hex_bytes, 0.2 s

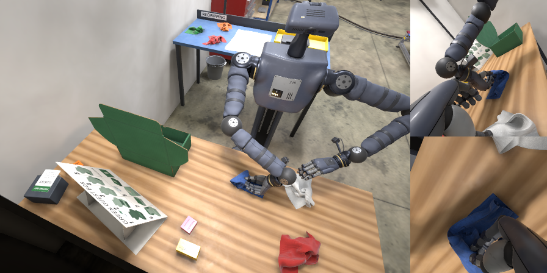R 235 911 488, -84 38 39, 35 92 -16, 1, tips 15 35 125, 21 51 126, 4 51 126, -12 47 122, -28 49 109. L 501 844 495, -42 91 -8, 89 43 15, 56, tips 15 -12 124, 21 -83 125, 4 -83 125, -13 -83 122, -28 -84 109. Base. Camera 962, 2 76 65, 100 -2 0

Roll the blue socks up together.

80983C7AA72A7E67F5FFF8008008008008008008008008008008008008008008008008008008008008006A2800800800800800800800800800800800800800800800800800800
